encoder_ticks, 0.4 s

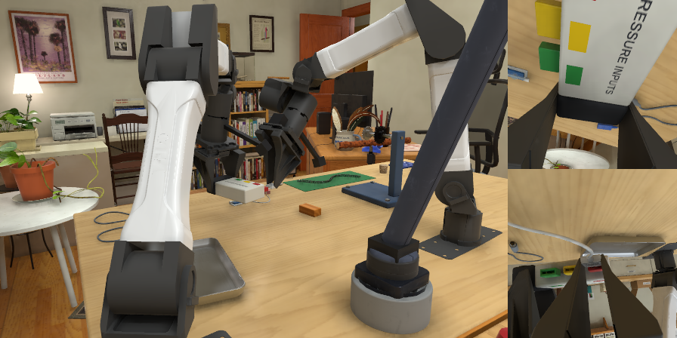R joints 28 8 106 49 49 -69, 337 -62 97, -11 68 -72, -98 -21 -4, 17. L joints 38 36 62 71 101 48, 409 27 93, 25 4 -97, -19 98 -1, 58. Camera -258 380 297, 81 -54 -22, -55 -83 -2
2365,2140,3254,2607,2605,1265,17,2481,2462,2752,2861,3196,2594,58

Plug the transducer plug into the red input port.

2365,2144,3247,2613,2602,1261,7,2481,2462,2752,2860,3197,2596,48
